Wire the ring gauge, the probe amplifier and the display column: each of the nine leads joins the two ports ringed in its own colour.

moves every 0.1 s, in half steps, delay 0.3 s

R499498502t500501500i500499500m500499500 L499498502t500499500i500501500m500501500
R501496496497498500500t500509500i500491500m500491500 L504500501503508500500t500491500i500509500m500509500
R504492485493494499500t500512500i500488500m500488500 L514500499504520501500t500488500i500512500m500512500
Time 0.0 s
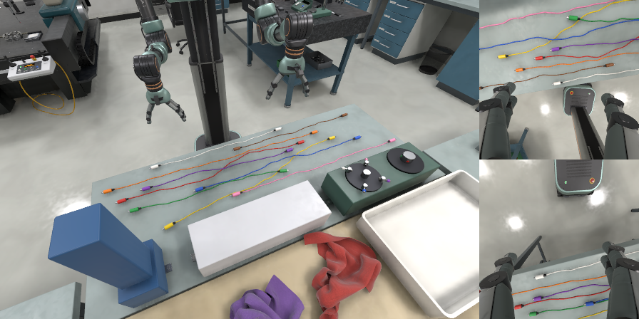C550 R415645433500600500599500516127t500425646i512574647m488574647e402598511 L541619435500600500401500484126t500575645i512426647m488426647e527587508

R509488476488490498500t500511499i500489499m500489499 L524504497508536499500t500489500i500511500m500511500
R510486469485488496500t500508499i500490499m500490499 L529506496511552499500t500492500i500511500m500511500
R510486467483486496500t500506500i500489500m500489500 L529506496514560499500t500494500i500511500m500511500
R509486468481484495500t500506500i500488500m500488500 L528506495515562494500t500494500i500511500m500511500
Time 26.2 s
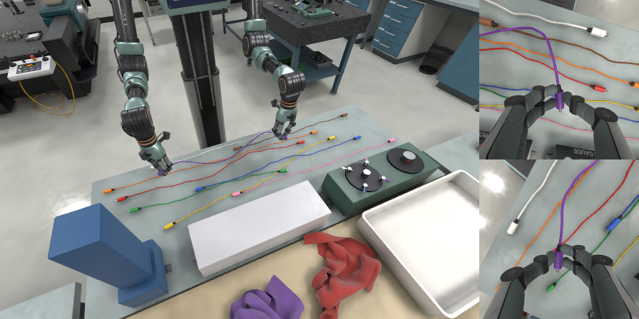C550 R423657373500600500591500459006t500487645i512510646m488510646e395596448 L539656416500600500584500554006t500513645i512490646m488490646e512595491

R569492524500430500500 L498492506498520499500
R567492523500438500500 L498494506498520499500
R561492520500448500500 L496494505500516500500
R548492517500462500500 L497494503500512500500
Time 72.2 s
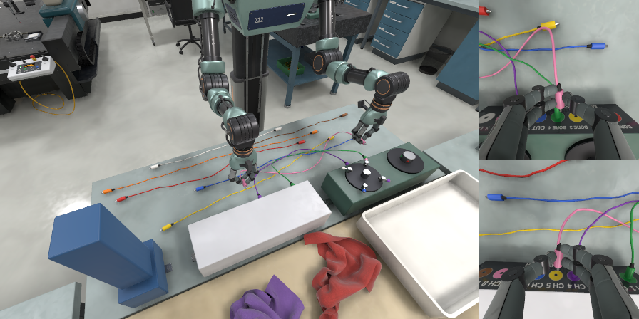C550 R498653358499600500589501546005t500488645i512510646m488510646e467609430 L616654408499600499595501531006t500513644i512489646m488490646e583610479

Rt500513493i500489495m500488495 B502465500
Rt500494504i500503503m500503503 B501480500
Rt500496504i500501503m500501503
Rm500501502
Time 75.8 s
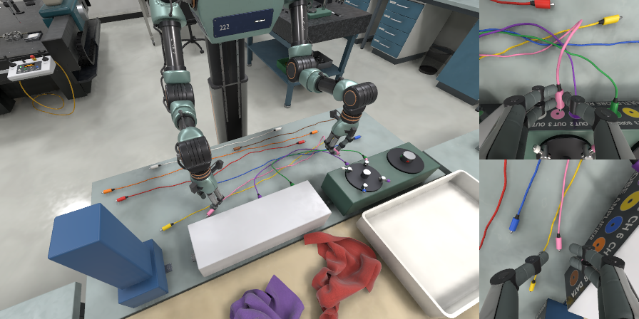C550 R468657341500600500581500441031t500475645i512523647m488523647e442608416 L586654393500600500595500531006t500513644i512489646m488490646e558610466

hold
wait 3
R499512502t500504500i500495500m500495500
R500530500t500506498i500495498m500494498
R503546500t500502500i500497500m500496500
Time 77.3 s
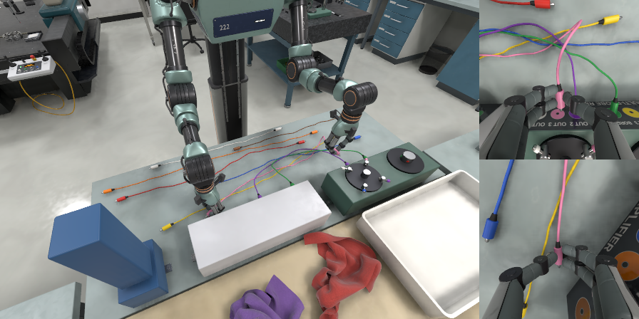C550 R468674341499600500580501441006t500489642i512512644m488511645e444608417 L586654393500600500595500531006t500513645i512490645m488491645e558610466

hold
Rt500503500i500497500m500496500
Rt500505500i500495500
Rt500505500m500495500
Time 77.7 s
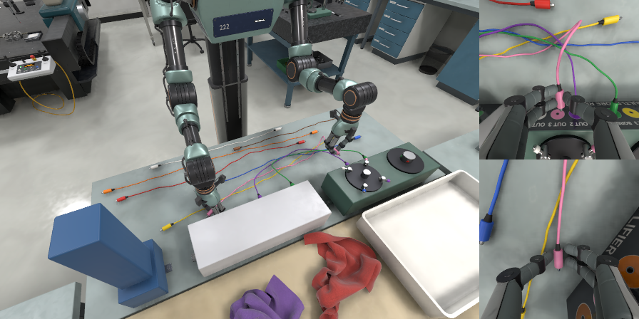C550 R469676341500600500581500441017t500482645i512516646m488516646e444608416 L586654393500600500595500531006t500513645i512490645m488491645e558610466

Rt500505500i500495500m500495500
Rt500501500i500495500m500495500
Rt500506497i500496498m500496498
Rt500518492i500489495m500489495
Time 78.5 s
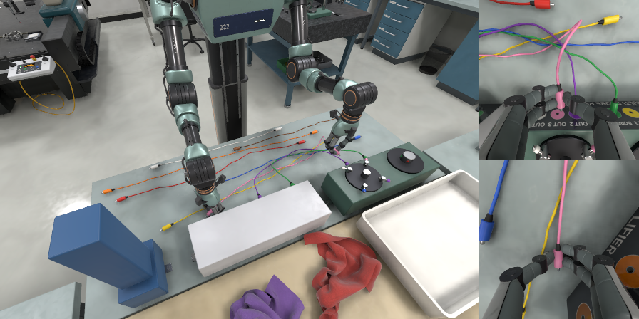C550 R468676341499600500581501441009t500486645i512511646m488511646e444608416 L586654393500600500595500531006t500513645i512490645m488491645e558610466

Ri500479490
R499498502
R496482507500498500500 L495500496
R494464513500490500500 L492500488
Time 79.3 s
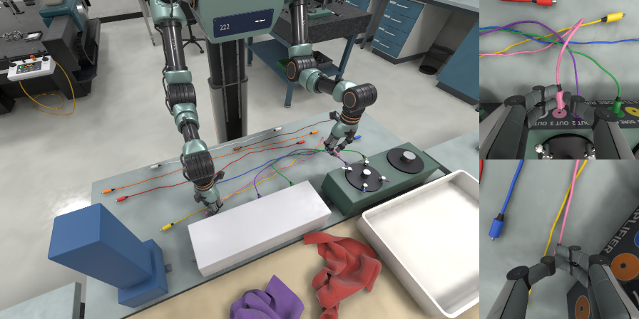C550 R468671343500600500584500445000t500500639i512502643m488503643e443609418 L585654391500600500595500531006t500513645i512490645m488491645e557609465

R496450507500432500500 L505514494498502499500
R499458502500442500500t500497504i500501502m500500502 L502512494
R500476500500470500500t500506497i500493497m500493497 L501506498
Rt500509495i500491496m500490496
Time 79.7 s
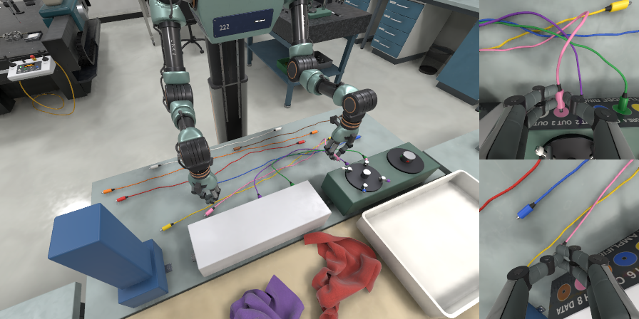C550 R467662345500600499598500481000t500498642i512503644m488504645e440611421 L586657389500600499596500529006t500513645i512490645m488491645e558608463

Rt500502499i500496499m500496499
R500498503500500500500t500500501i500498499m500498499
hold
Rt500501500i500499500m500499500
hold
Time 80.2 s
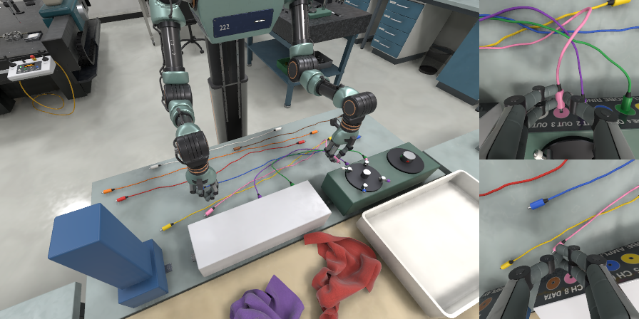C550 R466657345500600499600500507000t500496644i512503646m488503647e439610420 L586659388501600499596500529006t500513645i512490645m488491645e558608463

hold
Rt500501500i500499499m500499499
Rt500501500
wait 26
Lt500482491
hold
hold
hold
hold
hold
hold
hold
R500498500500512500500
R501498498500524500500t500496500i500503500m500503500
R501498496500538500500t500487500i500511500m500511500
R501498496500550500500t500482501i500517500m500516500
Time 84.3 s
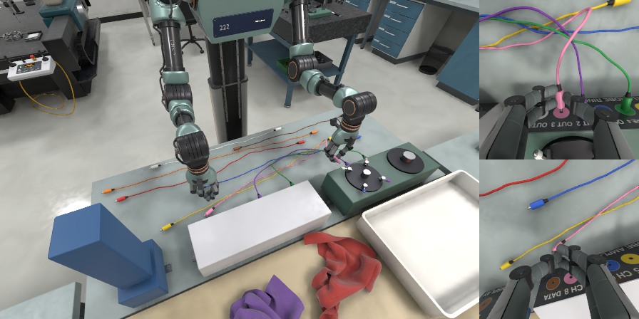C550 R467657345500600499600500507000t500496645i512504647m488504647e439610420 L586659388501600499596500529006t500513645i512490645m488491645e558608463

R501498496500558500500t500485500m500514500
R501500496500562500500t500492500
R501500496500558500500
R501500496500552500500
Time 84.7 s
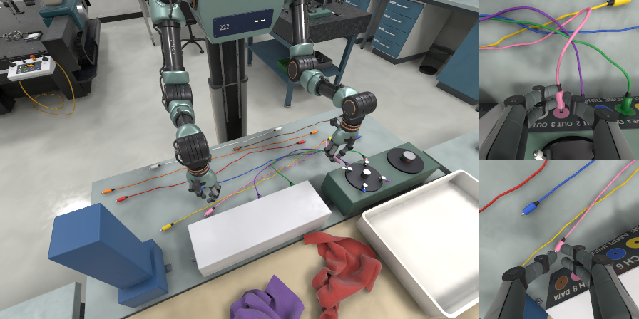C550 R467657344500600500598500480011t500485645i512513646m488513647e440610419 L586659388501600499596500529006t500513645i512490645m488491645e558608463

R502500494500540500500
R501500496500526500500
R501498498498514499500
hold
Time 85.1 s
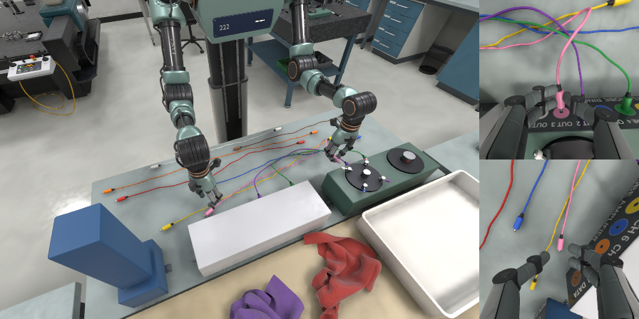C550 R467657342500600500580500441028t500477645i512522647m488521647e441609417 L586659388501600499596500529006t500513645i512490645m488491645e558608463

R499498502500500500500
R499496502
R500500503t500496500i500504500m500504500
R500514503t500492500i500508500m500508500
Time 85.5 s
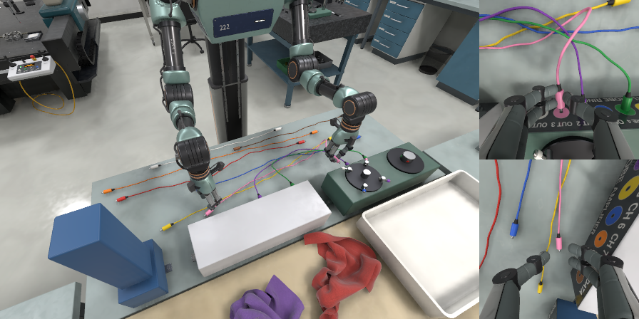C550 R467658342500600500572500431028t500477645i512522647m488522647e441608417 L586659388501600499596500529006t500513645i512490645m488491645e558608463

R499528502
R498544499i500505500m500505500
R500554500500502500500
R500554503
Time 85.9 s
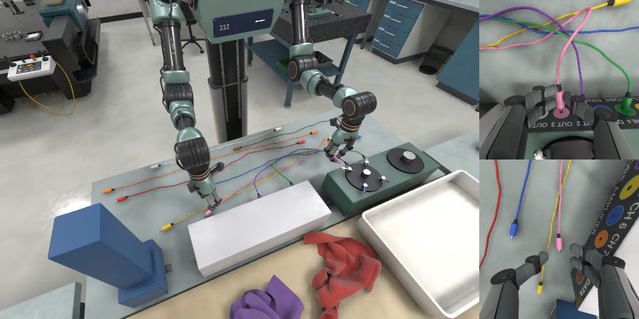C550 R467658341500600500572500431032t500475646i512524647m488524647e441608417 L586659388501600499596500529006t500513645i512490645m488491645e558608463

R500548503
R499536502
R499524502
R500510503
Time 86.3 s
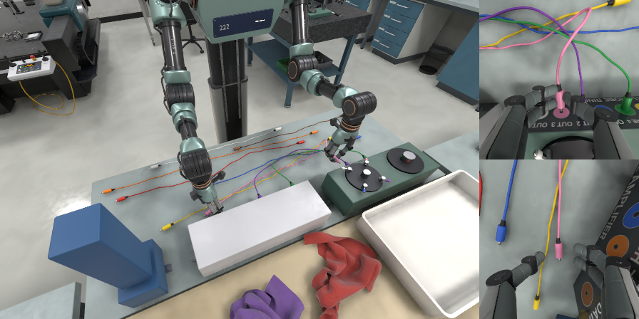C550 R467670341500600500572500430044t500469646i512530647m488530647e442608417 L586659388501600499596500529006t500513645i512490645m488491645e558608463

hold
hold
R500500503
Rt500505500i500495500m500495500
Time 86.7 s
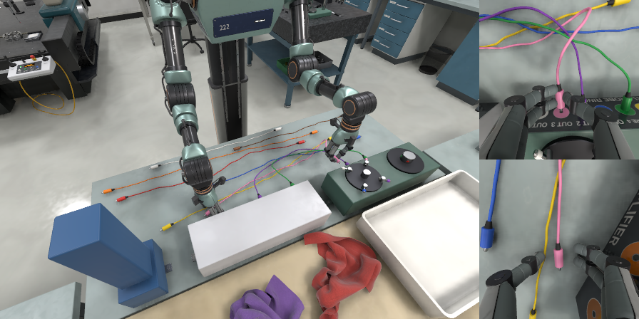C550 R467676341500600500572500430044t500469646i512530647m488530647e443608417 L586659388501600499596500529006t500513645i512490645m488491645e558608463

hold
Rt500505500i500495500m500495500
Rt500505500i500495500m500495500
Rt500505500i500495500m500495500
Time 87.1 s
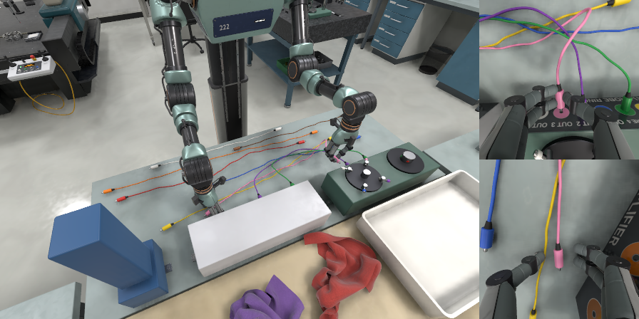C550 R467676341500600500572500430042t500470646i512529647m488529647e443608417 L586659388501600499596500529006t500513645i512490645m488491645e558608463

Rt500505500i500495500m500495500
Rt500505500i500495500m500495500
Rt500505500i500495500m500495500
Rt500505500i500495500m500495500
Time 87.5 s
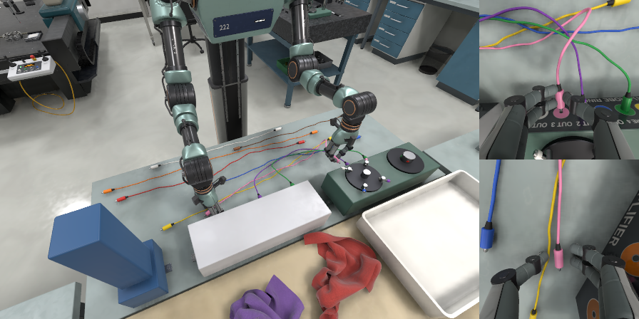C550 R467676341500600500572500430032t500475646i512524647m488524647e443608417 L586659388501600499596500529006t500513645i512490645m488491645e558608463

Rt500505500i500495500m500495500
Rt500506500i500495500m500495500
Rt500506500i500495500m500495500
Rt500506500i500495500m500495500
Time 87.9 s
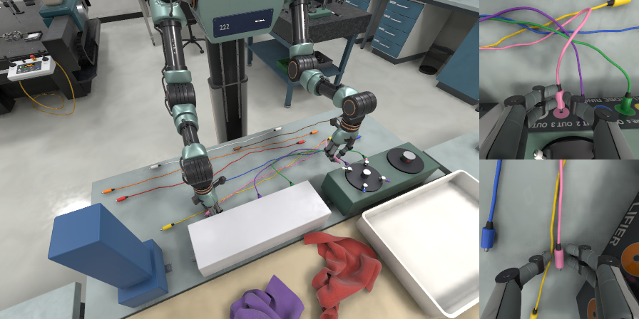C550 R467676341500600500572500430020t500481646i512517647m488518647e443608417 L586659388501600499596500529006t500513645i512490645m488491645e558608463

Rt500501500i500498500m500495500
Rt500510496i500493497m500493497 Lt500481491i500512495m500512495
Rt500522490i500484493m500485493
Rt500531483i500477489m500478489
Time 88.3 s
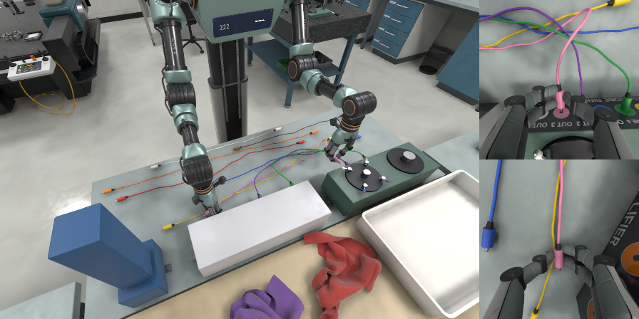C550 R467676341500600500572500430011t500485646i512512647m488513647e443608417 L586658388501600499596500529006t500513645i512490645m488491645e558608463

Rt500530483m500478489
Ri500478489
hold
hold
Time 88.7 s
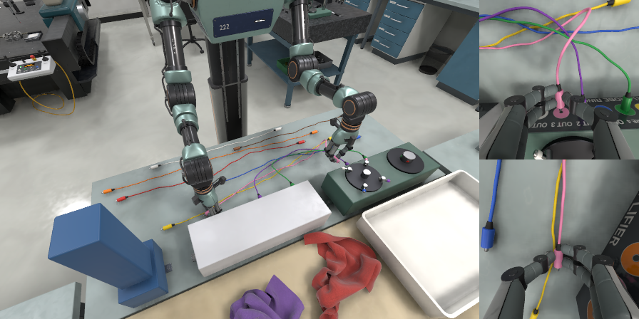C550 R467676341500600500572500430007t500487646i512510646m488510646e443608417 L586659388501600499596500529006t500512645i512489646m488490646e558608463

hold
R502494504500498500500 L499496504
R505478507500496500500 L498490509
R509464511500488500500t500525486i500481491m500482491 L495486512
R511456512500472500500t500521489i500484493m500485493 L496482515
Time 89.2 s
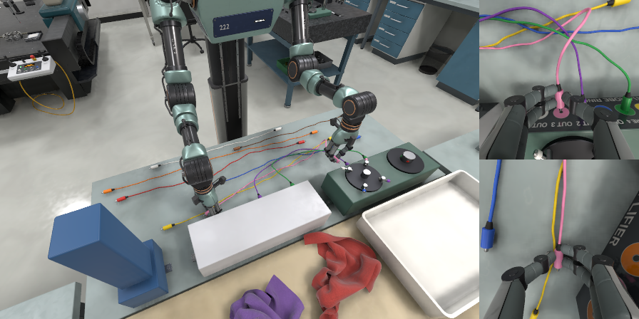C550 R467676341500600500572500430006t500487645i512510646m488510646e443608417 L586659388501600499596500529005t500512645i512489646m488490646e558608463

R510456513500456500500 L496484515
R509454511500442500500 L499492504500502500500
R508456509500438500500 L503500497
R505458507500438500500 L504506493
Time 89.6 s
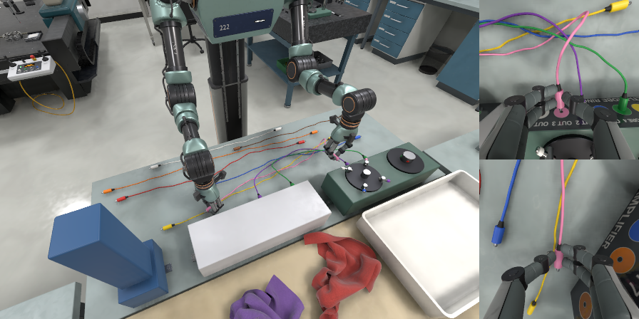C550 R469670343500600500579500439006t500487645i512510646m488510646e443609418 L586656390501600499596500529005t500512645i512489646m488490646e557609464

R499460504500434500500 L504512493
R488462498500436500500 L504516493
R485470490500434500500 L502516494500502500500
R490494478500436500500 L502516494i500513494m500513494
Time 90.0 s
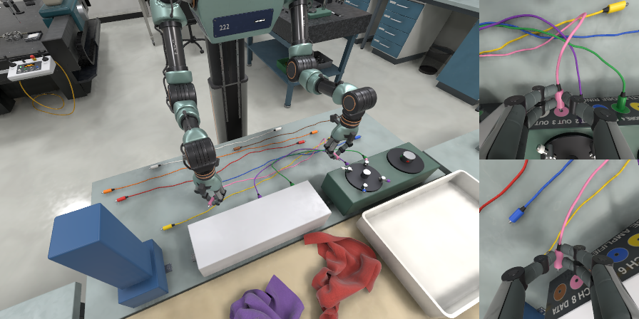C550 R470661344500600500598500480006t500487645i512510646m488510646e443610419 L586656389501600499596500528005t500512645i512489646m488490646e557609464

R498516472500444500500 L502520494
R503534474500460500500 L504522493
R507540482500476500500 L504520495
R506536490t500522488i500483492m500483492 L503516497
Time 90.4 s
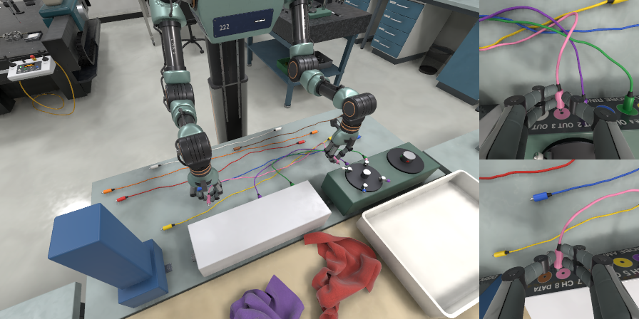C550 R468656342500600500596500527006t500487645i512511646m488510646e442608416 L587660387501600499596500527005t500512645i512489646m488490646e558608462

R505524494t500521490i500484493m500485493 L501510498
R501512498
hold
hold
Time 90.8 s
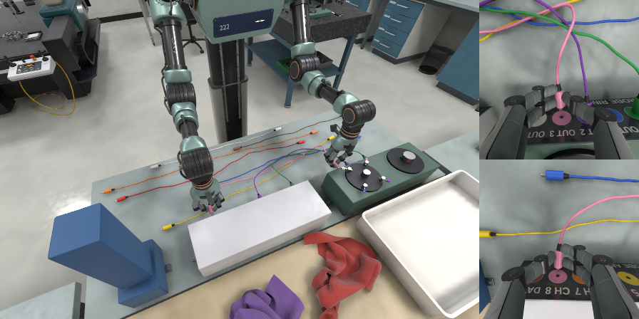C550 R469664337500600501589500546006t500487645i512510646m488510646e444606413 L587665386500600500596500527005t500512645i512489646m488490646e559607461

hold
R501496498497496500500 L503498497497502500500
R504494493497494500500 L506498492497504500500
R505494491 L508498491
R505496491 L505500491
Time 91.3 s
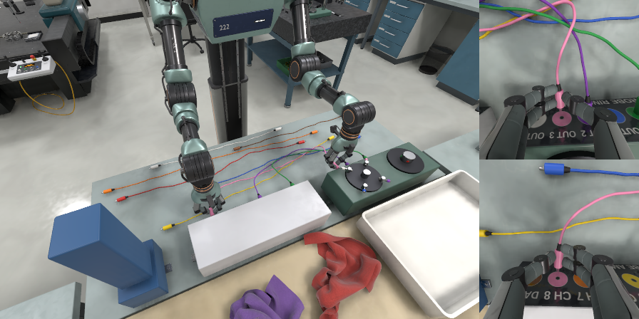C550 R470666336500600500589500546006t500487645i512510646m488510646e445605412 L587665385501600499596500527005t500512645i512489646m488490646e560606461

R505498491 L504498493
R504498493 L504496493
R504496493 L504496493
R505494488 L506496490t500481490i500514494m500515493
